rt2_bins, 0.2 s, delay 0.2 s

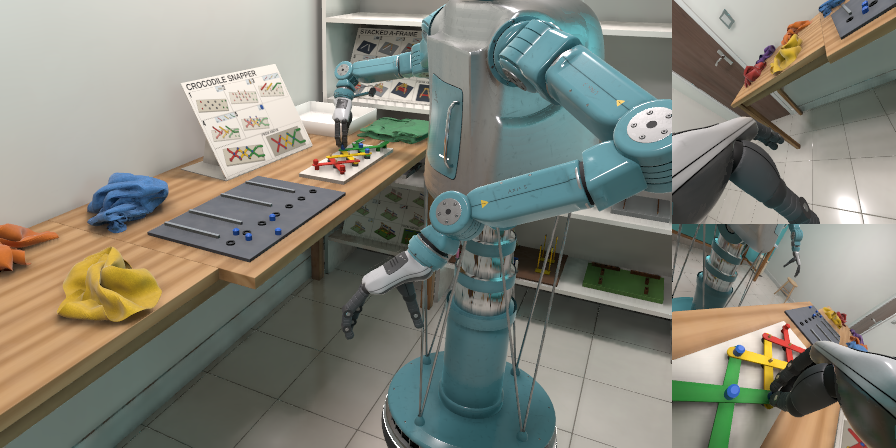R 262 -585 52, 1 0 -100, 41 91 1, 0, tips 15 39 124, 24 52 126, 6 56 126. L 348 400 27, 0 0 -100, -100 0 0, 96, tips 15 12 123, 21 -106 124, 4 -106 125. Base. Camera 540 1181 569, -13 -90 -41, -99 14 0

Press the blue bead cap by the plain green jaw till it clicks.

0 128 128 127 128 128 128 255 128 128 128 128 128 128 128 128 128 128 128 128 128 128 128 0 128 128 128 128 128 128 128 128 128 128 128 128
